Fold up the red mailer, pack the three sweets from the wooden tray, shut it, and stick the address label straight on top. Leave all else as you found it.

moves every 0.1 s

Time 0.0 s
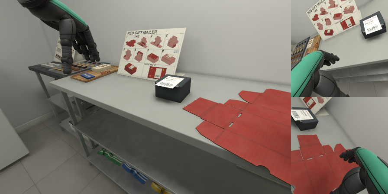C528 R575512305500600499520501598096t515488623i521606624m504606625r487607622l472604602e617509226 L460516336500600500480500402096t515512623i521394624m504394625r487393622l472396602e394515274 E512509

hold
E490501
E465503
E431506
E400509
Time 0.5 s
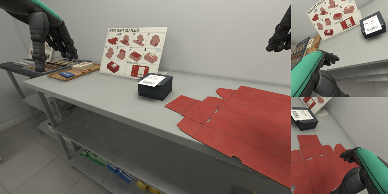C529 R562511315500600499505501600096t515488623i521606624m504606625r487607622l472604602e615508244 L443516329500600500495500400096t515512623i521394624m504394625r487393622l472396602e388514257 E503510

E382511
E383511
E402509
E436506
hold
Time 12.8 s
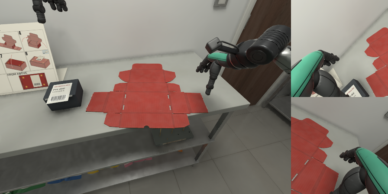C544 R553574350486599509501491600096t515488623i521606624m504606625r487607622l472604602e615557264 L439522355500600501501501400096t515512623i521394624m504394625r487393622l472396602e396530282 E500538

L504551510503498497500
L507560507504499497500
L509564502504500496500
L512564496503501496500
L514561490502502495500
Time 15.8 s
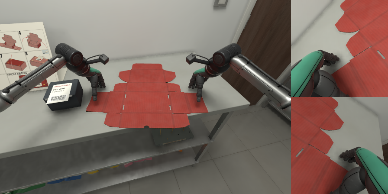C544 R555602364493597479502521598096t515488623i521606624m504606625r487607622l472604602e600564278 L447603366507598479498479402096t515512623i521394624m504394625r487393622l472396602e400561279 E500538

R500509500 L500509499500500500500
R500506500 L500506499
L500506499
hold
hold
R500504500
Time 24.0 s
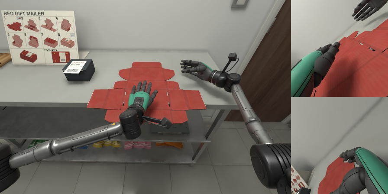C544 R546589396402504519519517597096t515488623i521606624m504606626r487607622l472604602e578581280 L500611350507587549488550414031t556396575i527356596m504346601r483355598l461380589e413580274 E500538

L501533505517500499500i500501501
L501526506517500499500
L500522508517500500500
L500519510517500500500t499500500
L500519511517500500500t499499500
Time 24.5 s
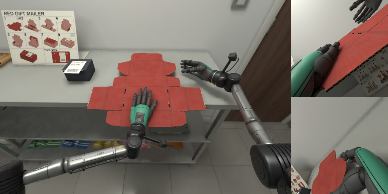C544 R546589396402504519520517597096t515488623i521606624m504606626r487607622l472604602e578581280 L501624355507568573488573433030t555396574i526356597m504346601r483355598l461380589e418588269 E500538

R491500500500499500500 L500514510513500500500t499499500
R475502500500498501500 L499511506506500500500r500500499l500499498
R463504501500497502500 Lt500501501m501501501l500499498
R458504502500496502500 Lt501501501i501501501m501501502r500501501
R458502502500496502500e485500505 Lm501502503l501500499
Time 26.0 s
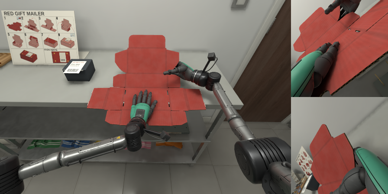C544 R522588392400503500501513599096t515488623i521606624m504606626r487607622l472604602e570581283 L501624350506588547487548413032t555396574i527354594m504344598r482353595l460375581e415585271 E500538

R505487484505490494500 L498503493476500503500t502502503i500504505m500505506r499505506e502488514
R505483480506488493500 L499503494480500503500t502503503i500505506m500506507r499506507l500502503e503489513
R505482476506488492500 Lt503503502m500506508
R505483471506489490500 Li500506508m500509511r500508509l500502503
R504486463507491488500 Lt501500500i500507508m500509510
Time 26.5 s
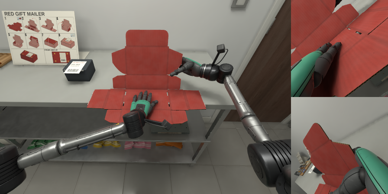C544 R525580379403516482483505598096t515488623i521606624m504606626r487607622l472604602e578581281 L501621348504595531487531406036t558399576i527354593m504343597r482353594l460377584e416581275 E500538

R503490457508493488500 L498512499492500501500t500499500m500511512r500509510
R501497454509497488500 Lt500500499i501506507r500509510
R499504454511501489500i501498501 Lt498498498i501508509r500509510
R497510454512504491500 Lm501511512r500509510
R495515458511506491500 Lt498498499
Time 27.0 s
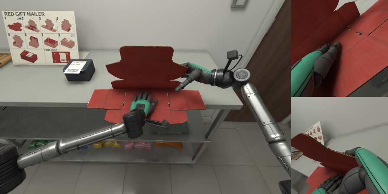C544 R526580356409539485481491598096t515488623i522605624m504606626r487608621l472605602e591589261 L501621348505595531487532406032t557397575i527355595m504344599r482354596l460377585e415581275 E500538

R494517464508508491500i500501500e519508453 Li500508509m501512513
R494518469505510492500 Li500508509m500513513
R494519472504510492500 Lm500513513
R495515479503508493500r500498501 Lt501501500i500507508m500513513
R497508490r500497501 Li500507507
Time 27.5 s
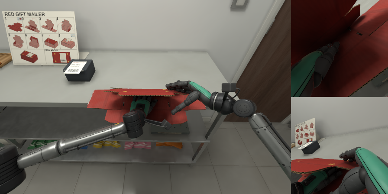C544 R524589340415553505495482598096t515488623i522605625m504606626r488610621l472605602e599592240 L501621348505595532487532406031t556396574i527356596m504345600r482355597l460377585e415581276 E500538

Lt499500500m500513513
Rr500494502 Lt499500500m501514514r500508508
Rr500493502l500498501 Li500508508
Rr499493502 Li500508508
R501496511496497503500r499492502 Lr500508508
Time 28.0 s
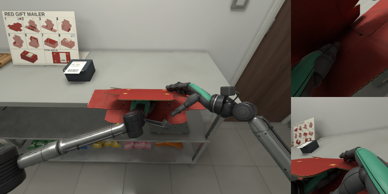C544 R524589340416554506495481598096t515488623i522604625m504606626r488610621l472605602e599592239 L501621348505595532487532406030t555396574i527357597m504346601r482355598l460377585e415581276 E500538

R503485528494493507500r499492502l500497502 Lm500514514
R504477542492491509500 Lm500515514r500508508
R504477547491493509500l500501500
R503481548491496508500r500502500 L498515497
R502487548490500507500r500504499l499502499 Lm501515514
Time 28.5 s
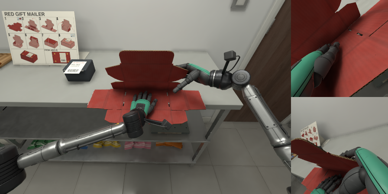C544 R525578360409540489486494599096t515488623i522604625m504606626r487604623l473603603e593588261 L501621348505595532487532406030t555396574i527357597m504346601r482356598l460377585e415581276 E500538

R504493548490504506500l499502499 L498508497
R507501546490508504500r500502499 L498495497r500507507
R514504541492509501500 L498483496
R521504532494508498500 L497474496494500501500
R532501519497503494500 L490467495499501500500i500497497m499509508r500497497
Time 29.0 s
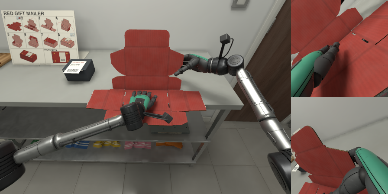C544 R532579379407536493496509600096t515488623i522604625m504606626r487606621l472605602e587580276 L500613346504596527486527405020t555396574i527364604m505360614r482362605l460377585e415579276 E500538

R542498505500498490500 L480463492504502498500i500494494m499497498r500494494e474486495
R549495496502494488500 L471463489508502497500i500494494m499489490r500494494e463484487
R551495493503492488500 L466462488511502496500m500487488e458482479
R541495495503493490500 L464463487512503495500
R521498497 L463463487512503495500i500499499m500496496
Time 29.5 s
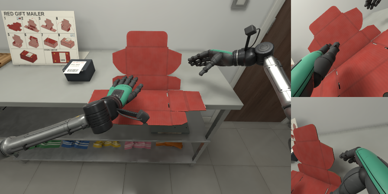C544 R555577378416553486487506599096t515488623i522604625m504606626r487606621l472605602e594570279 L484593342512589543485545412029t555396574i527357597m504347603r482356598l460377585e396571268 E500538

L471473489509502497500
L485486494
Lm500500499
hold
Lm500500499
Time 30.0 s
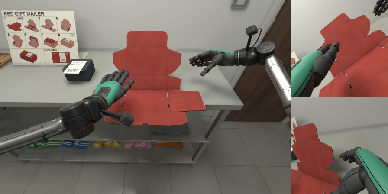C544 R555577378416553485487507599096t515488623i522604625m504606626r487606621l472605602e594570279 L478587340514587548485550415030t555396574i527356597m504347602r482356598l460377585e388566261 E500538

hold
Lm500500501
R499499499 L499500500
hold
hold
Lm500500499
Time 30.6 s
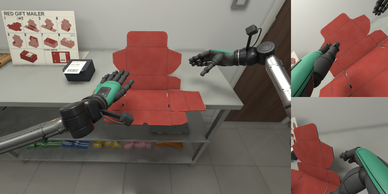C544 R555577378416553485487506599096t515488623i522604625m504606626r487606621l472605602e594570279 L478588340513587548485550415030t555396574i527356597m504346602r482356598l460377585e388566261 E500538

hold
Lm500500499
Lt511507504i498505505m500507507r500501501
Lt523532520i494515515m499543524r501520514l501508508
Lt514562538i491524520m500589510r504571519l506541519
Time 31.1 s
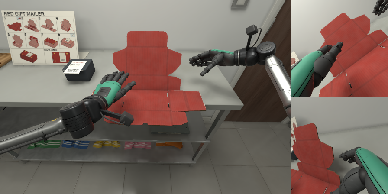C544 R555577378416553485487506599096t515488623i522604625m504606626r487606621l472605602e594570279 L478588340513587548485550415030t568406581i524362603m504361614r483361603l460379587e388566261 E500538

Lt479584544i491531520m502593470r507597485l515574501
Lt442584529i495524513m502559453r506574451l517569467
Li498513506l505539460
Lt472527499r501504478l506507475
Lt488509497m500501494r500500494l504500492
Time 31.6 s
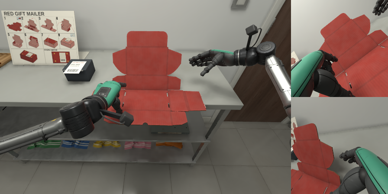C544 R555577378416553485487506599096t515488623i522604625m504606626r487606621l472605602e594570279 L478588340513587548485550415069t521509624i516394624m506456579r490460568l477462564e388566261 E500538

R499500499500499499500t500503501i499497501m500498500r500497500l500498501 Ll502499496
R497499495502495495500t500508502i499491501m500492500r500491500l500494503
R494498490505490490500t500511501i500489500m500489499r500488500l501492504
R492498487507488487500t500512500i500490499m500489499r500488500
R491498487507488486500t500510500i500491500m500488500r500488500l500496502
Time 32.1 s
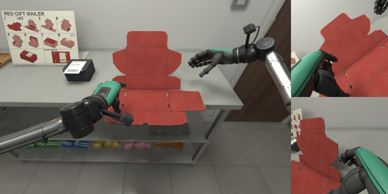C544 R553577374425563480476503597079t515500625i521592625m504595625r487594621l473597606e595569280 L478588340513587548485550415072t515512623i516394624m506457575r490460566l479461560e388566261 E500538

R491499487506488486500t500511499i500488500m500488500r500488500l500493503
R491498487506488487500t500512500i500488500m500488500r500488500l500489503
R491499487506488487500t500512500i500489500m500488500r500488500l500485502
R490499487507488487500t500511500i500489500m500488500r500489500l500487500
R488499489507487488500t500510500i500495500m500494500r500495500l500490500
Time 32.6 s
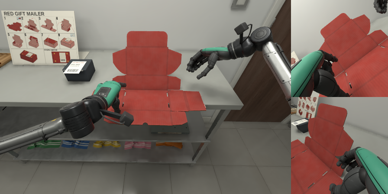C544 R549578367448582474456500590043t515517624i521574626m504575625r487574622l473579609e596566280 L478588340513587548485550415072t515512623i516394624m506457575r490460566l479461560e388566261 E500538

R485500491507486490500t500502500i500496500m500495500r500496500l500496500
R482501493508485491500t500502500l500496500
R481503495508485492500i500498500m500499500
R480502496508485493500t500509499i500494499m500498500
R480502495508484492500t500501500i500499500m499500500
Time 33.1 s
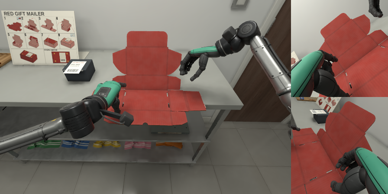C544 R541579364469592476434497575031t515524624i521569625m504570625r487570622l473573609e593565284 L478588340513587548485550415072t515512623i516394624m506457575r490460566l479461560e388566261 E500538

R480502495508484492500t500506499i500497500m500498500
R481502495508485493500t500498500i500503500m499500500
R480503495508485493500m500501500
R480503495508485492500m500501500
R479505496508484493500
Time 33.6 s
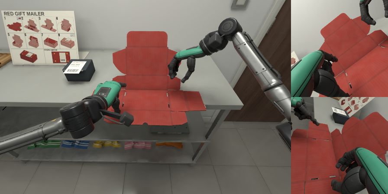C544 R531580362488598483415498553031t515524624i521570625m504570625r487570622l473573609e588564287 L478588340513587548485550415072t515512623i516394624m506457575r490460566l479461560e388566261 E500538

R479508498508484494500
R478513502507483496500
R476516505507483497500 L501501498502501500500
R475519507507483498500 L504507492508502499500
R476520507507484498500 L508513485515503498500
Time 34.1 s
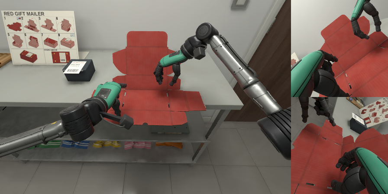C544 R520588363499600494403500524031t515524624i521570625m504570625r487570622l473573609e579563291 L478588339514584552484554417072t515512623i516394624m506457575r490460566l479461560e388567259 E500538

R481523506505487499500 L511516480519503497500
R486527505504491499500 L512516480520503497500
R492531506 L511518482519503497500e503518482
R495531506501499500500 L509520485518503497500e505516485
R498525504 L505521492517502496500e506515488
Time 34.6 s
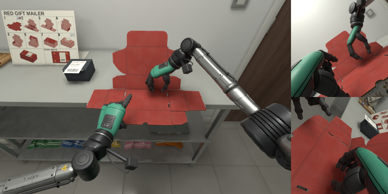C544 R513602366500600500401500510031t515524624i521570625m504570625r487570622l473573609e571565293 L484596330521562576484578440071t515512623i516394624m506457575r490460566l479461560e389576249 E500538

R499518502 L501519500514501496500
R500514500 L500512510509501497500
R500511500 L500505517504500499500
R500509500 L500501514
Rt500502500m500499500
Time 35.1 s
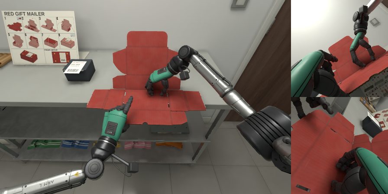C544 R513607368500600501401500510031t515524624i521570625m504570625r487570622l473573609e570567293 L485601335524550583486587452073t515513622i516394624m506457575r490460566l479461560e393580250 E500538

R501509500t500507500i500497500m500498500
Rt501510498i500496499m500498499
Lt500498501
R500512500t501507499i500498500m500499500
R499514500t500504500 Lt500498501
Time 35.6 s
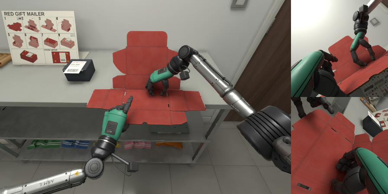C544 R513607368501600501401501510026t515526623i521566624m504568624r487570622l473573609e570567293 L484601335524550583486587452073t515513623i516394624m506457575r490460566l479461560e392580250 E500538

Ri500501501 Lt500498500
Rt500503500m500501500 Lt500498500
Rt500502500
Ri500503500 Lt500501500
R500515500t500501501i500504501 L500501502
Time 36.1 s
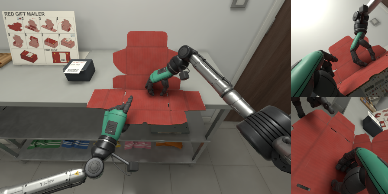C544 R513607368501600501401501510027t515525623i520565624m504569625r487570622l473573609e570567293 L484601335524550583486587452071t515511623i516394624m506457575r490460566l479461560e392580250 E500538

L500494504498500500500t500501500
Rt500502500i500503501 L501481509494499501500
L501472515489497503500
Rt500502500 L501471519485495504500
L502474524483495504500e507489528
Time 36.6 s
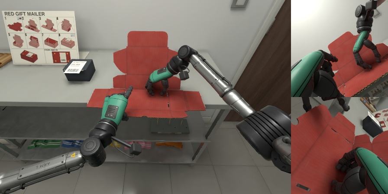C544 R513607368501600501401501510028t515524624i520566624m504569625r487570622l473573609e570567293 L484591341518564575486577438076t515517621i516394624m506457575r490460566l479461560e393578255 E500538

Rt500503500 L502479528481495504500t500494502e511488534
L501484533481494504500t501493503e516490536
R501516499 L500490535482492503500t501492503e521493535
Rt500503500i501502500 L500495537484493502500t501491503e521493531
L501501537488496502500t501491503e519493525
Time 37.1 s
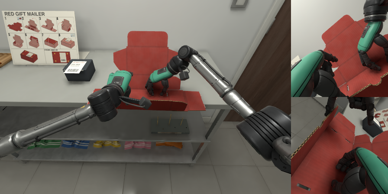C544 R513607368501600501401501510028t515525623i520567624m504569625r487570622l473573609e570567293 L484586357507584554490554416074t514515622i516394624m506457575r490460566l479461560e401573272 E500538

Rt500504500 L500506536493498501500t501491503
Rt501505500i500500501 L500511534497499500500
R500516500t501506500m500499500 L500516530t502491503
Ri500499500 L500518525
L500516517
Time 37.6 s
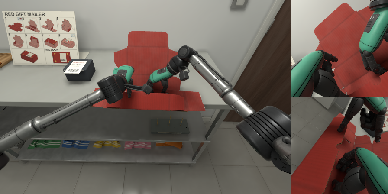C544 R513607368501600501401501510026t514526624i520566624m504568625r487570622l473573609e570567294 L484591370506587550491550414073t514514622i516394624m506457575r490460566l479461560e407573278 E500538

Rt501503500i500501500m500501500 L500511510t501491503
Rt502502500
Rt502501501i500502501 Lt503489503
Rt502500501i501503501
Lt504488504
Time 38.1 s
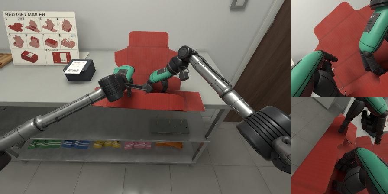C544 R513607368501600501401501510027t513526624i521566624m504569625r487570622l473573609e570567294 L485591371506587549491549413074t514514622i516394624m506457575r490460566l479461560e408573279 E500538

R501517501 L498504498499499500500
Rt502500501 L498493483496499500500
L498489473493498499500t504491503e489494496
Rt502499501 L497493469489498496500e488494495
R501516500m500501501 L495500472487498492500t502499500
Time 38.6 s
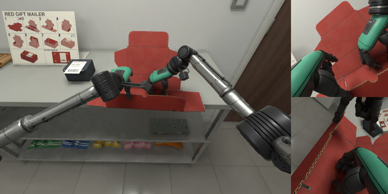C544 R513607368501600501401501510027t514525624i521566625m504569625r487570622l473573609e570567294 L483588358508592537495538408063t518503626i516394624m506457575r490460566l479461560e405571277 E500538

L491504478486498490500t501502500
L484500486487497488500t499505499
L477493494488497486500t498507498
L471489500489497485500t498506498
L469487503489497485500t498504499
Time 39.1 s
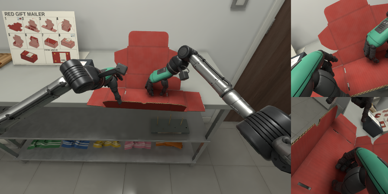C544 R513607368501600501401501510028t514525624i521567625m504569625r487570622l473573609e570567294 L474585352529594519506518402070t516511623i516394624m506457575r490460566l479461560e396568270 E500538

L469487504490497485500
L469488505490497484500
Rm500501500 L470492507490496484500
L472497512490497484500
L474501515490497485500e492494492
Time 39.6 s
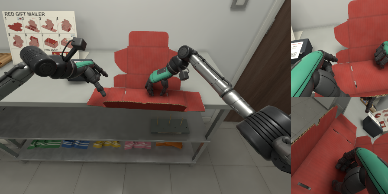C544 R513607368501600501401501510028t514525624i521567625m504569625r487570622l473573609e570567294 L459580355554584505514498401072t515512623i516394624m506457575r490460566l479461560e387563262 E500538

L473504518490497485500
L473505518491497484500
L473505518491497484500
L479503515493498487500
L489502509
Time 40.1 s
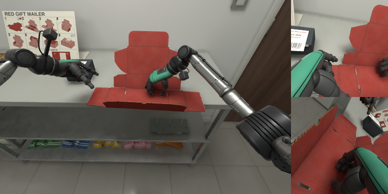C544 R513607368501600501401501510028t514525624i521567625m504570625r487570622l473573609e570567293 L447581361574568497515480403071t515512623i516394624m506457575r490460566l479461560e386563261 E500538

hold
hold
hold
hold
L501502503
L501503504
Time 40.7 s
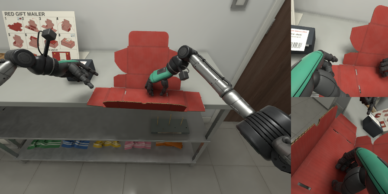C544 R513607368501600501401501510028t514525624i521567625m504570625r487570622l473573609e570567294 L447581361574568497515480403071t515512623i516394624m506457575r490460566l479461560e386563261 E500538

L501504505
hold
hold
hold
L502506508498503506500
L503512514498507512500
